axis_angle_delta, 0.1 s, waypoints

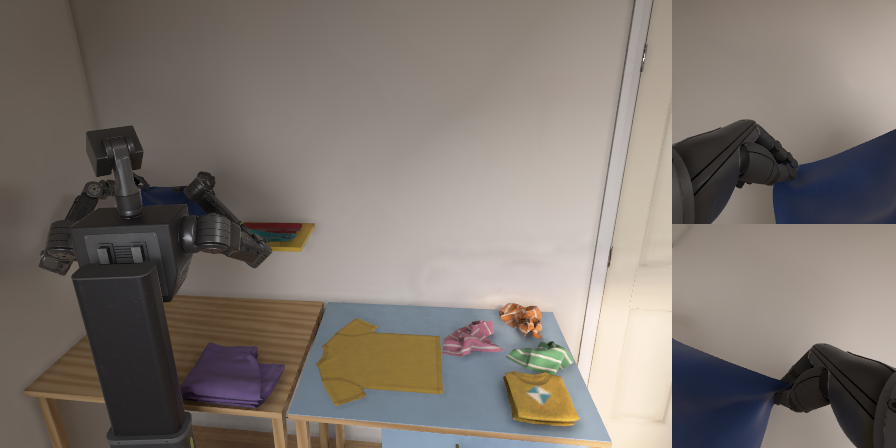R 601 -39 1387, 72 24 -66, 69 -15 70, 0, tips 9 35 105, 15 41 105, 3 40 106, -11 38 102, -24 40 92. L 651 199 1385, 40 -74 -54, -69 14 -71, 0, tips 13 -34 106, 20 -41 105, 6 -40 106, -8 -36 47, -18 -35 43. Base. Camera -1212 -596 1906, 93 2 -36, 1 -100 -5

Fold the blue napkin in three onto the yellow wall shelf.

right position: -1.6 0.3 -1.6; rotation: -0.21 -0.98 0.07 2.3; thumb: 0.5 1.7 -0.7; index: 0.3 -1.1 -0.4; middle: 0.1 -0.6 -0.4; ring: 0.0 0.0 0.0; little: 0.0 0.0 0.0
left position: -1.7 0.2 -1.7; rotation: -0.01 -1.00 0.06 2.1; thumb: 0.1 -1.9 -0.8; index: -0.2 0.6 -0.3; middle: -0.2 0.8 -0.4; ring: 0.0 0.0 0.0; little: 0.1 0.1 0.1
